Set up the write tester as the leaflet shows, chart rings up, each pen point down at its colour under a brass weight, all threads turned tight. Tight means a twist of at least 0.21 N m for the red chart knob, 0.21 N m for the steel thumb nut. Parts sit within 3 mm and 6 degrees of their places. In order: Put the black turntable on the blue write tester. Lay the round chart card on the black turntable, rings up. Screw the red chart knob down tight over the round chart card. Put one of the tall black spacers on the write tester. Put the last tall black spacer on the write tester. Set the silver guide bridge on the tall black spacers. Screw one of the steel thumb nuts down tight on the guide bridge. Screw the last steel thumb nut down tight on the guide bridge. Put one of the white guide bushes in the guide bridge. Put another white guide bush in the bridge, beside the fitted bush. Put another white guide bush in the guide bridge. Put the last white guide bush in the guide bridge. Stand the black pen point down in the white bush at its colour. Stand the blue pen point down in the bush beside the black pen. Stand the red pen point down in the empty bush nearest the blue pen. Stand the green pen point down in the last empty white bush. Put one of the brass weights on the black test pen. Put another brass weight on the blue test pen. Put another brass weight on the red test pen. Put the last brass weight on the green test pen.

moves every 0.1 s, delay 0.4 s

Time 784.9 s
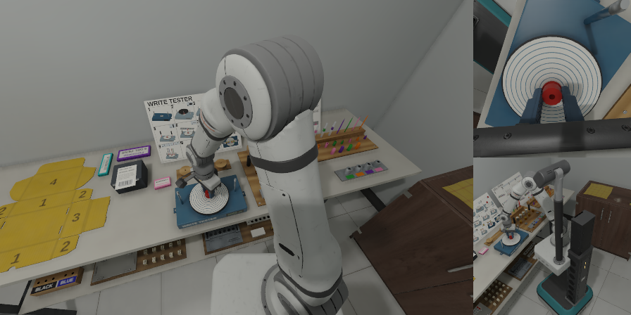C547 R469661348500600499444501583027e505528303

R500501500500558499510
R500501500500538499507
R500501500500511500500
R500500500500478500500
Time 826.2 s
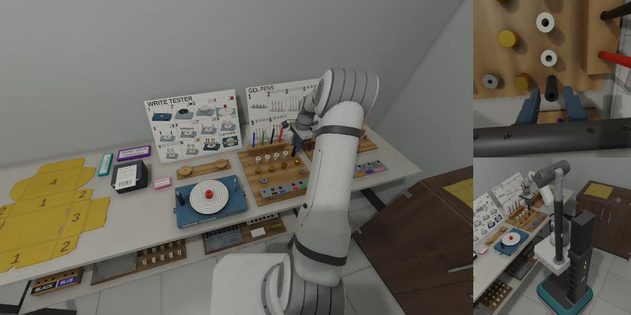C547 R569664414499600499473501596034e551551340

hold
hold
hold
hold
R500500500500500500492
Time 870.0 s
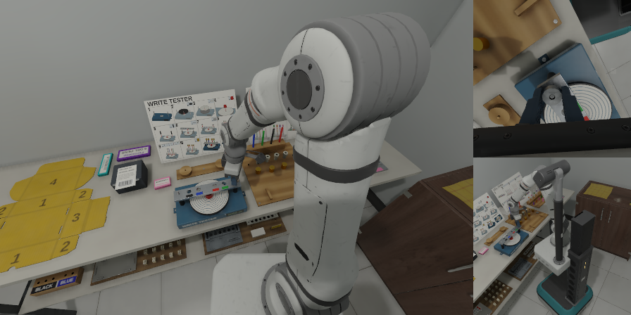C547 R495648356500600499458499409027e521522296

R500500500500560499500
R500500500500560499500
R500500500500560500500
R500500500500561500500
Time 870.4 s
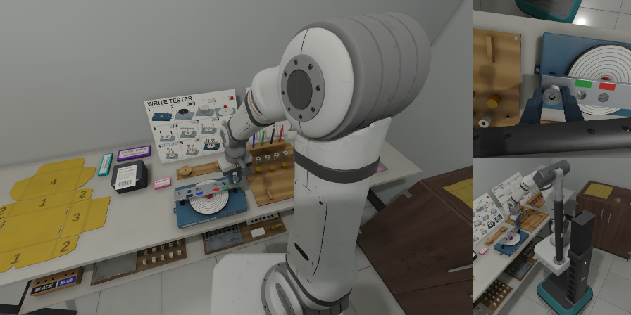C547 R495648355500600499403500475027e521522296

R500500500500561499500
R501500500500561499500
R501500500500560500500
R501500500500560500500
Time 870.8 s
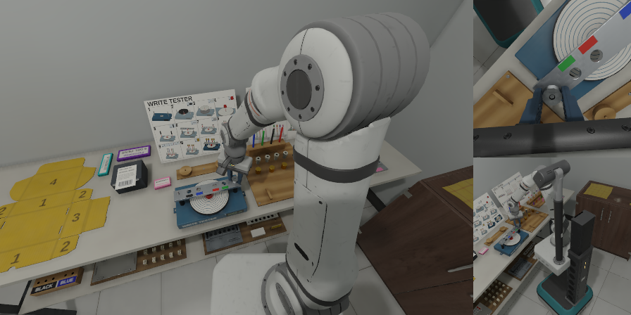C547 R495648355500600499418501557027e521522296

R501500500500560500500
R501500500500561499500
R501500500500561499500
R501500500500556500510
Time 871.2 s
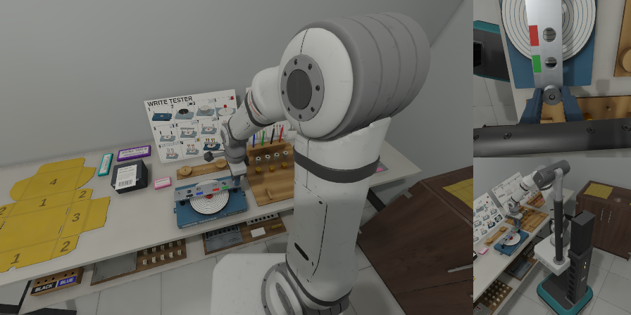C547 R495648355500600499491501600027e521522296

R500500500500536500507
R500500500500510500500
R500500500500477500500
R500500500500453500500
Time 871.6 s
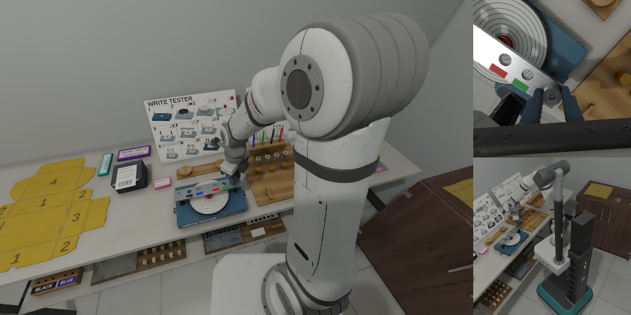C547 R495648356500600499569501572027e521522296

R500499500500442500500
R500499500500440500500
R500500500500440500500
R500500500500440500500
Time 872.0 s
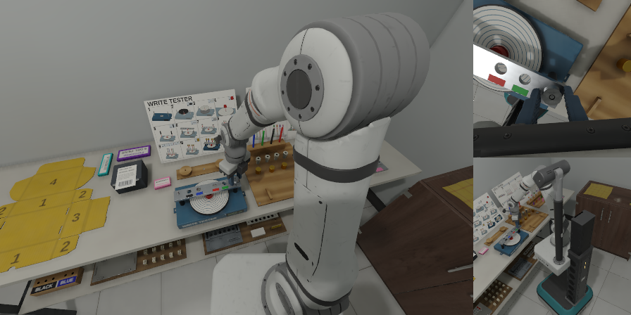C547 R495648356500600499552501585034e521522296

R500500500500440500500
R500500500500440500500
R500500500500440500500
R500500500500439500500
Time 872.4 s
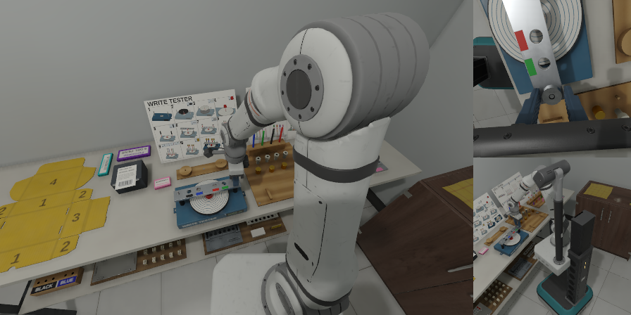C547 R495648356500600499469501595034e521522296

R500500500500439500500
R500500500500440500500
R500500500500440500500
R500500500500440500500
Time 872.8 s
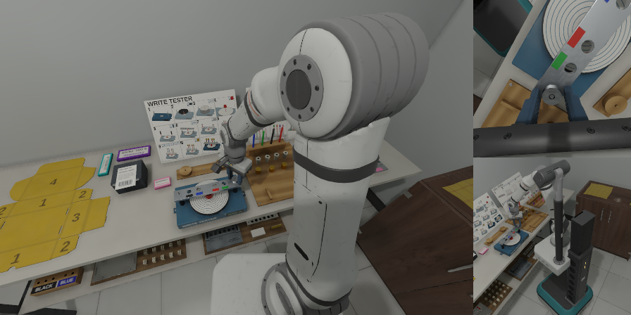C547 R495648356500600499407501538034e521522296

R500499500500440500500
R500499500500440500500
R500500500500440500500
R500500500500440500500
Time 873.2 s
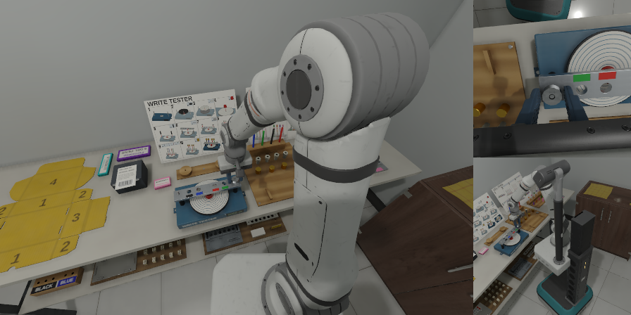C547 R495648356500600499412500453034e521522296

R500500500500439500500
R500500500500439500500
R500500500500440500500
R500500500500440500500
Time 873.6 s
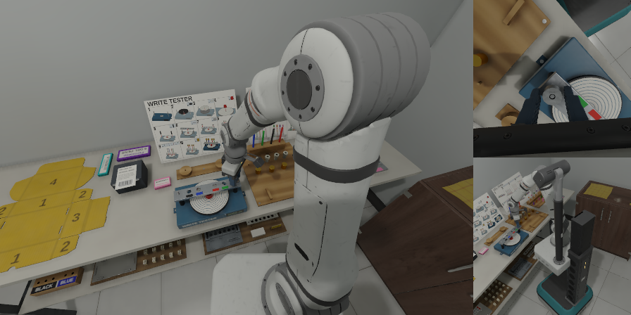C547 R495648356500600499478499402034e521522296

R501499499500440500500
R501499499500444500484
R500500500500463500500
R500500500500485500500
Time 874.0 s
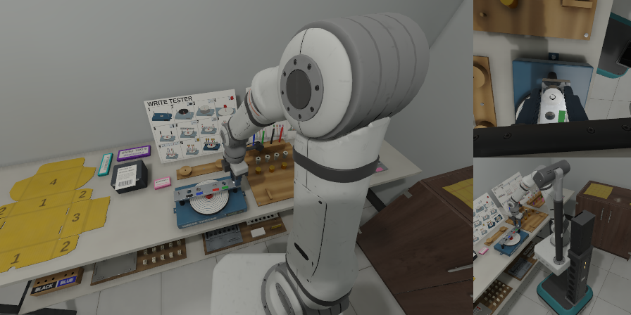C547 R495648356500600499561499421034e521522296

R500500500500497500500
hold
hold
hold
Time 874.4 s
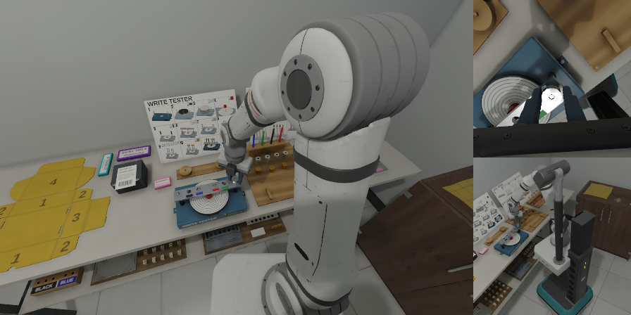C547 R495648356500600499593500464026e521522296

R500500500500500500490
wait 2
R500500500500522500500
R500500500500544500500
R500500500500555500500
R500500500500555500500
R500500500500555500500
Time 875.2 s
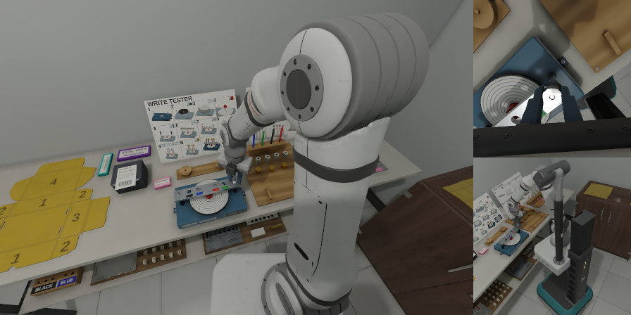C547 R495648356500600499589499454025e521522296

R500500500500555500500
R500500500500555500500
R500500500500555499500
R500500500500555499500
